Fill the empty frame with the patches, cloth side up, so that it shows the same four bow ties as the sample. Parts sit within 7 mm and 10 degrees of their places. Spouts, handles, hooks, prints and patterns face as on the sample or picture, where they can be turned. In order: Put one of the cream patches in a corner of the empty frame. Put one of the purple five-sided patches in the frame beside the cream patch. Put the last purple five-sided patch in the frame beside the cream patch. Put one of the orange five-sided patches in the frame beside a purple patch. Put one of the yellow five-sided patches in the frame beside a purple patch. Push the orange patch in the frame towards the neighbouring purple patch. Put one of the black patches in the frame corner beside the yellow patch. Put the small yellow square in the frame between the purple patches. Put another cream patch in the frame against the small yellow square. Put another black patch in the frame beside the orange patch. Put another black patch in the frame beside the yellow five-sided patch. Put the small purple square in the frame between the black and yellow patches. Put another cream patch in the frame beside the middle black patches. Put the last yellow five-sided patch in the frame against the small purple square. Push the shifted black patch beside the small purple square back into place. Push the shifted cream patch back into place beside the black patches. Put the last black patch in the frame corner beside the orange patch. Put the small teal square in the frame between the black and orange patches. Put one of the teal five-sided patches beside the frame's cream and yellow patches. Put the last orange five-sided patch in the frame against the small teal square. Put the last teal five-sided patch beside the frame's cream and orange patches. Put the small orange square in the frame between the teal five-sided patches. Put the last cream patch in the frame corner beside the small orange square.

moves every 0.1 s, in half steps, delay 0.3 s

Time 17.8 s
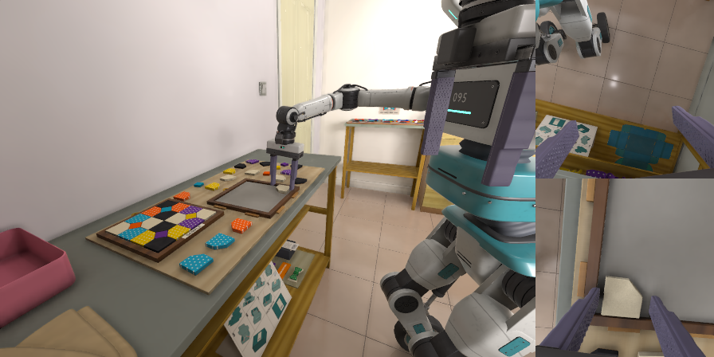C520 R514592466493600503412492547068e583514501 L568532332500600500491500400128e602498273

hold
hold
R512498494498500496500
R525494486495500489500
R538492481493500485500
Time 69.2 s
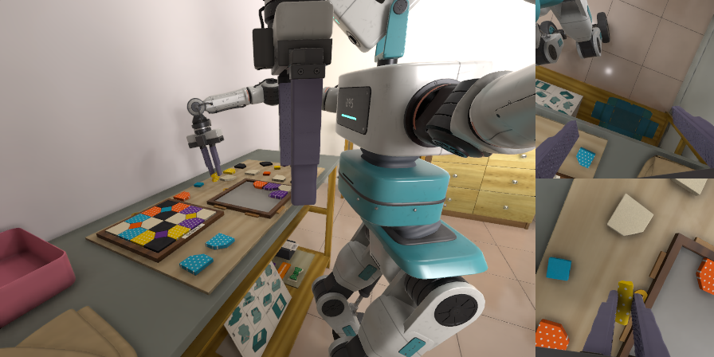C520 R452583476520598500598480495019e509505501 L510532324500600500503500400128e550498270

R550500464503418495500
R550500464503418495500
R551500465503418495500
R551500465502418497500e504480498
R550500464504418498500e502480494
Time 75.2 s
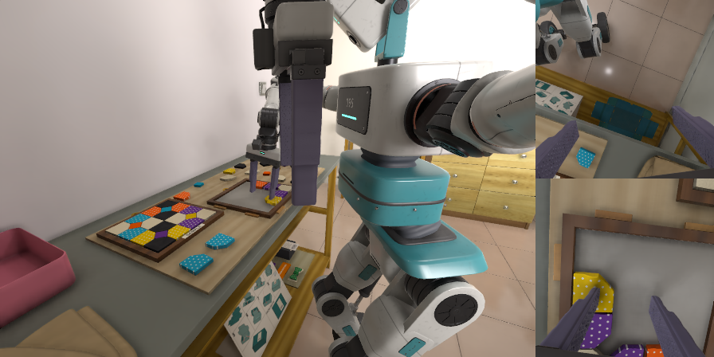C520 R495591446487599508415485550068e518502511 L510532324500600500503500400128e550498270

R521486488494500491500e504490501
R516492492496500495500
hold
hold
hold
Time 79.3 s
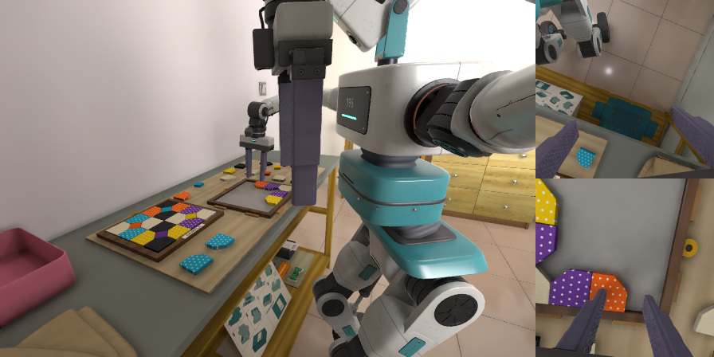C520 R489588480493600504411492546050e544508532 L510532324500600500503500400128e550498270

B499500500
B490500500
B476500500
B462500500
B457500500
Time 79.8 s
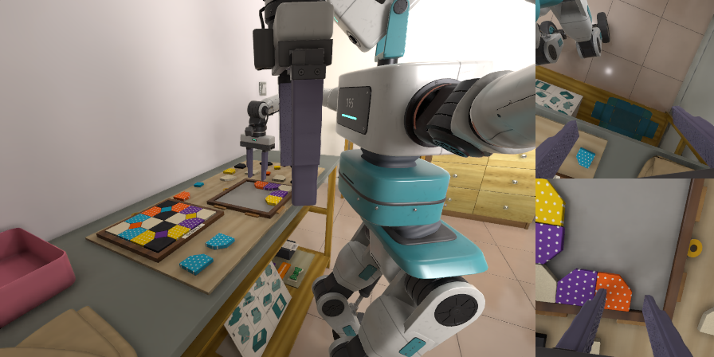C520 R490588480494600504411493546050e545508532 L511533324500600500503500400128e552498270

B463500500
B478500500
hold
hold
hold
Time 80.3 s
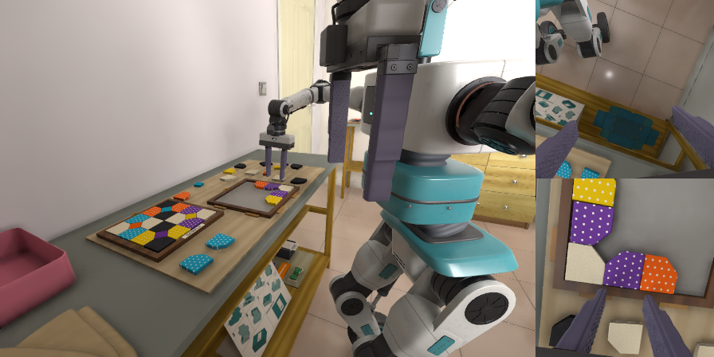C520 R510588480493600504411492546050e564508532 L531532325500600500503500400128e571498271

hold
hold
hold
R505492513500500500496
R515482530500502503500
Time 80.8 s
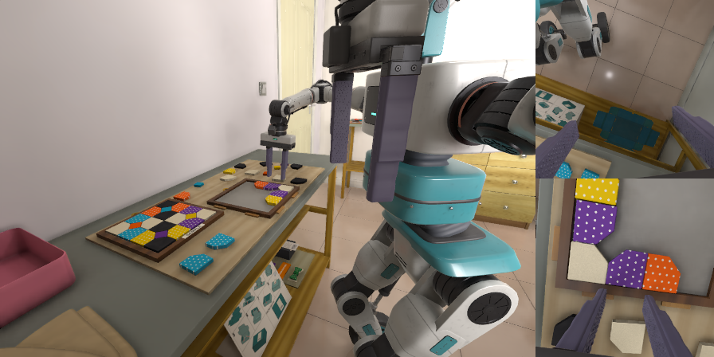C520 R509588480493600504411492546050e564508532 L530532325500600500503500400128e570498271

R528480554500504503500
R537484575502504501500
R543488592503506502500
R547490600502506504500
R549496601502506504500
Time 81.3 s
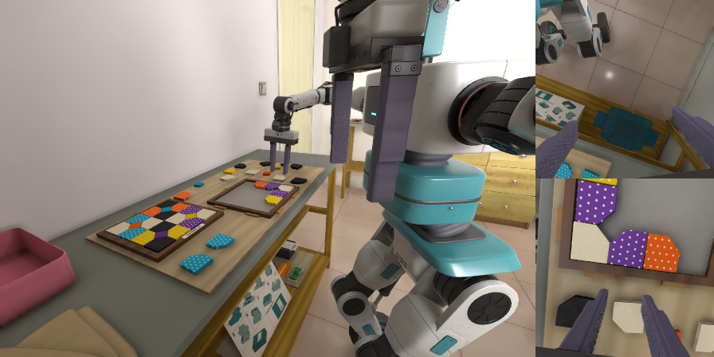C520 R514584491492600504412491547046e577513537 L530532325500600500503500400128e570498271

R550500602505506503500e599552495
R549506604505506503500
R549510601503506502500
R546514594503506502500
R539518584503506502500e558526480
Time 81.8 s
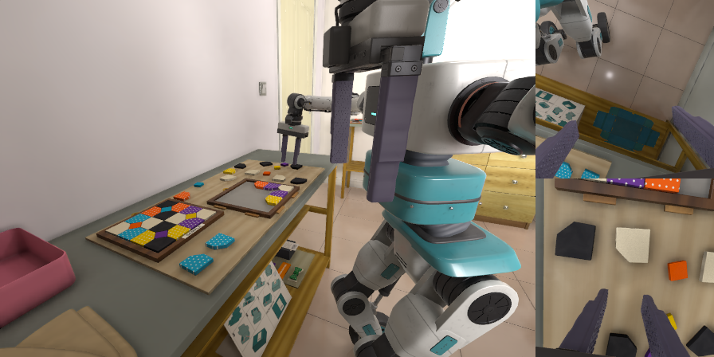C520 R528583519487599506416486552046e607527538 L530532325500600500503500400128e570498271

R529520562504506501500e536524484
R518520540e521512491
R506512519
R502504504502500501500
R500500500
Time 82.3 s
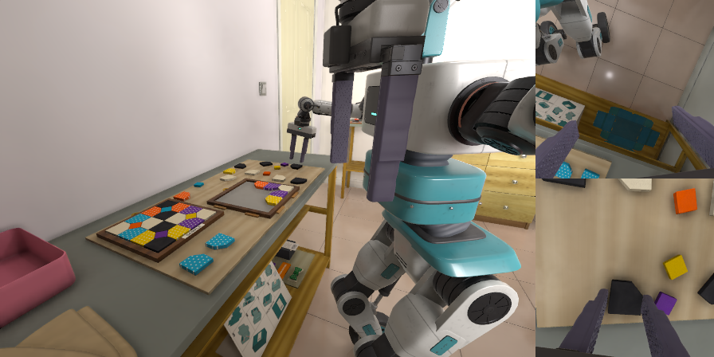C520 R537588539486599509419484556046e621533533 L530532325500600500503500400128e570498271

hold
hold
R498508499
R500516497500498500500
R500524500
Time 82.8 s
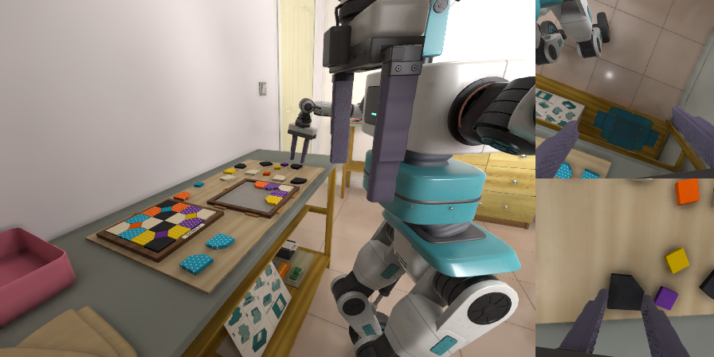C520 R537589539486598510419483556046e622533533 L530532325500600500503500400128e570498271

R500528500
R500524500
R501520498
R500512500
R500508500498500499467
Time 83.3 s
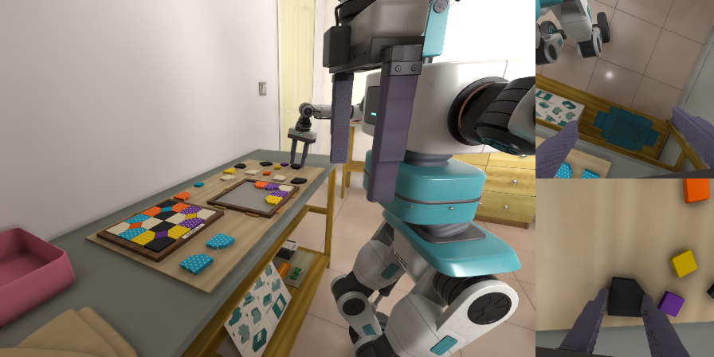C520 R537595539486599510418483555046e622532533 L530532325500600500503500400128e570498271

hold
hold
hold
hold
R505512496498500496500
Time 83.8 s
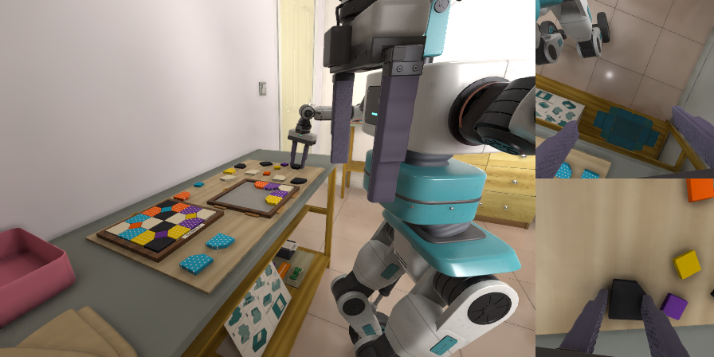C520 R537595539485598510418482555042e622532533 L530532325500600500503500400128e570498271

hold
hold
R508510496498500496493
R508502496
R507488493e494504501
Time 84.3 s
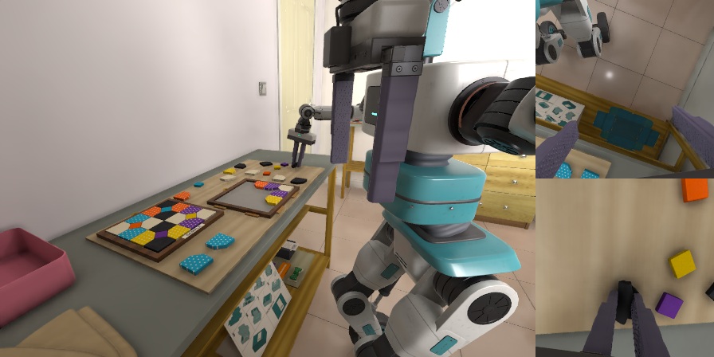C520 R536595539484598511419481555019e622532533 L530532325500600500503500400128e570498271

R500462483498504496500e487502505
R488442469500512500500e479494509
R479448443502522501500e465486515
R471462420503530502500e449480520
R465480404503536502500e427470524
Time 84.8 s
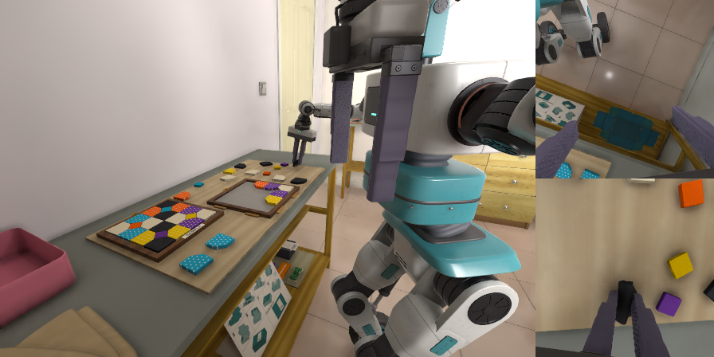C520 R536588536486598510421483558019e620532533 L530532325500600500503500400128e570498271

R462496395502540504500
R460500393502542504500
R461500392502542504500
R461502392502542504500
R460502391505542503500
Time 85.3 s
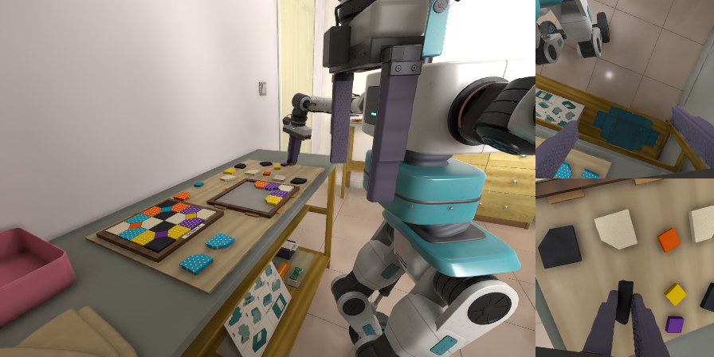C520 R526582507489597520448477583019e597522539 L530532325500600500503500400128e570498271

R460500391503544502500e340434438
R460500391503544502500e353442420
R459500392503542502500
R460500391503542502500
R460500391504542501500
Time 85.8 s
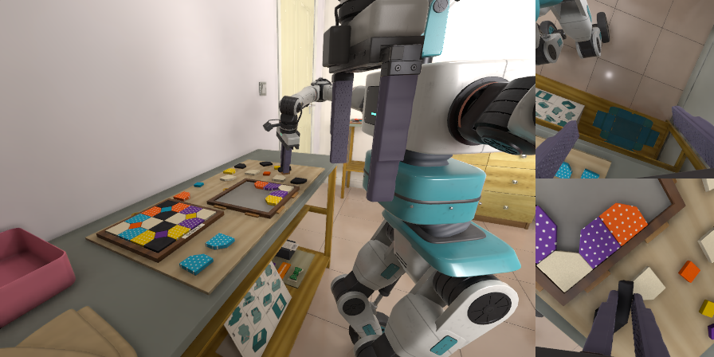C520 R515583477497596528485471595019e554503527 L530532325500600500503500400128e570498271

R460500391504540501500
R461500392504540501500
R463500393504540501500e442502385
R465500401504538501500e456504393
R468502414504534501500e470510408
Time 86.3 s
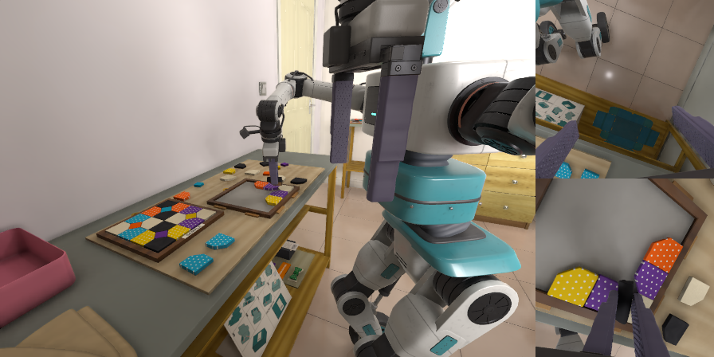C520 R505583451508594532519467592019e527501496 L530532325500600500503500400128e570498271

R476506437502524501500
R485510460500514500500
R491508481500508500500
hold
hold
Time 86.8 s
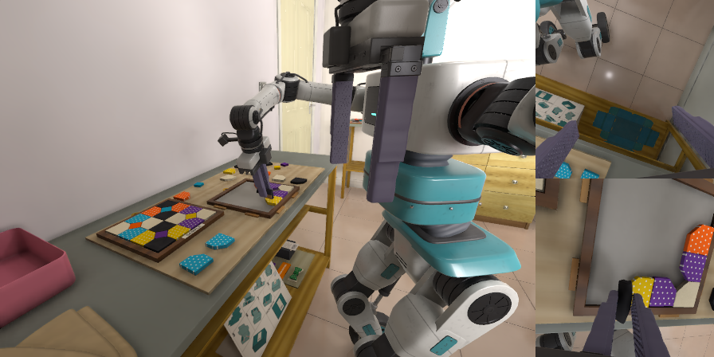C520 R498584430517593532543463583019e519503474 L530532325500600500503500400128e570498271

hold
R500500500
R500504500
R500526500499498502500
R501546498498498503500
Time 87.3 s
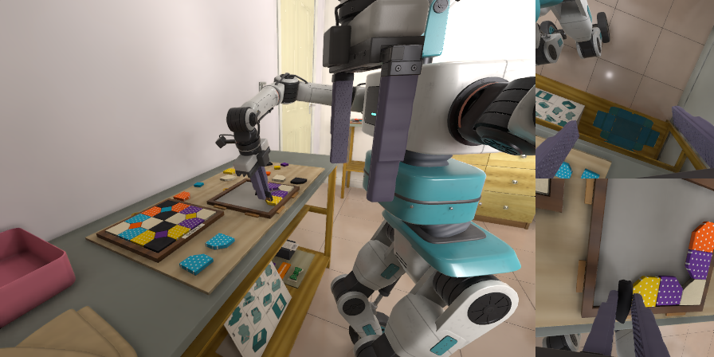C520 R498584429518593532544464582019e519504473 L530532325500600500503500400128e570498271

R497538493487500508500
R494518488474500513500
R496508495466500517500
R502510504468500517500
R503508507481500509500
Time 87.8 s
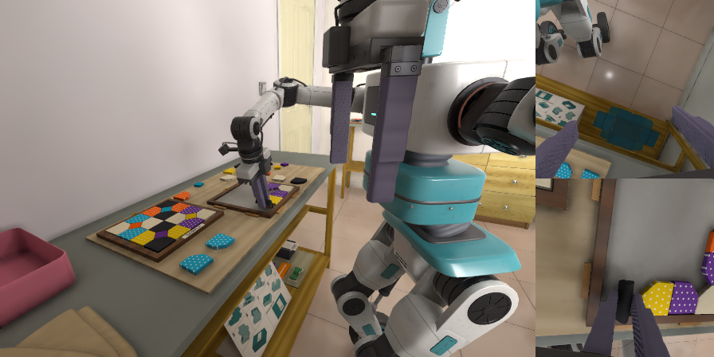C520 R497591427510598519546478586019e520507478 L530532325500600500503500400128e570498271

hold
R501498498500500500500
R501500498500500500540
R500500500500500500540
R499500502500500500540
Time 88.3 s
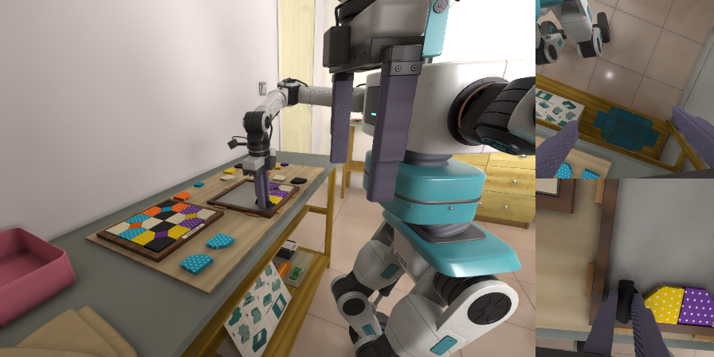C520 R497593428504600508546491588019e523507490 L530532325500600500503500400128e570498271

R500500500500500500540
R500500500500500500535
hold
R500498500499500502500
R500488497492500504500
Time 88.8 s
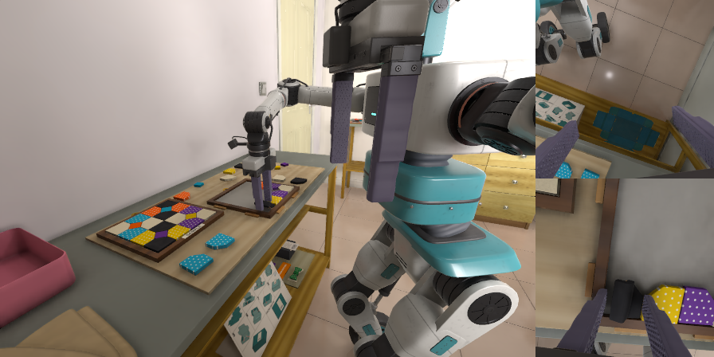C520 R497593428504600508547491588059e523507490 L530532325500600500503500400128e570498271

R498478496484500508500
R498482499488500506500
hold
hold
hold
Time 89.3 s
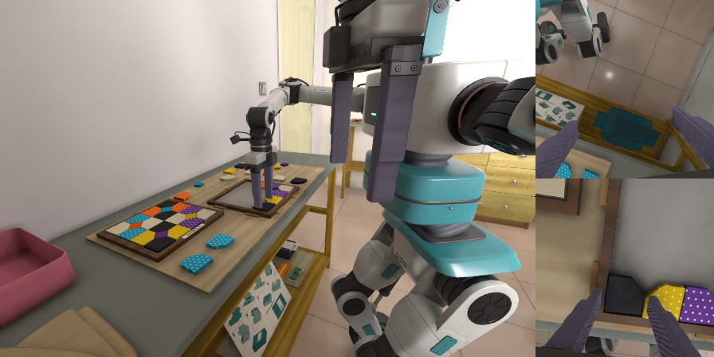C520 R497589428499600500547500588062e526506495 L530532325500600500503500400128e570498271

R513498524509500494500
R522496545518500488500
R523504543518500488500
R517516532513500492500
R508518516
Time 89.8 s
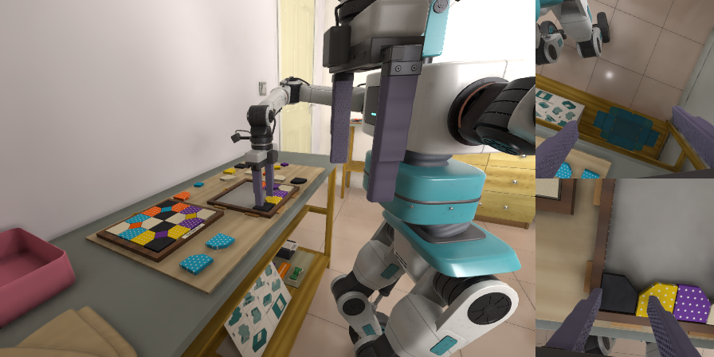C520 R500589434505600508547490588062e526505496 L530532325500600500503500400128e570498271

R502514504503500500500
R503508500
R505504496500498500500
R506504495
R506504495501498498500
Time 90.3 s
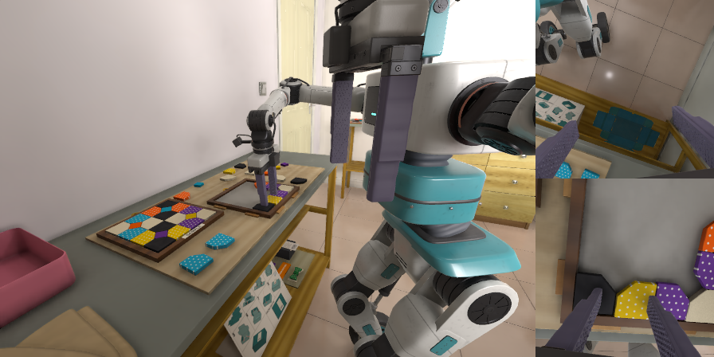C520 R502592437507599513546486587062e525506495 L530532325500600500503500400128e570498271

R506500495
R505498496
R501492496497498500500
R496484492494498501500
R492482484492500504500
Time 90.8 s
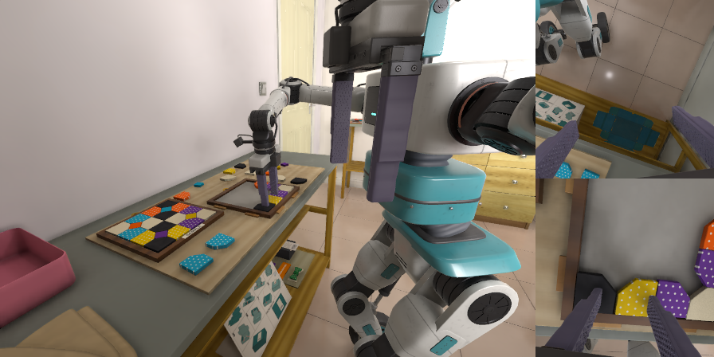C520 R503591436507599513545485588062e525506495 L530532325500600500503500400128e570498271

R487486476491500506500
R493492483492500504500
R496498495
hold
hold
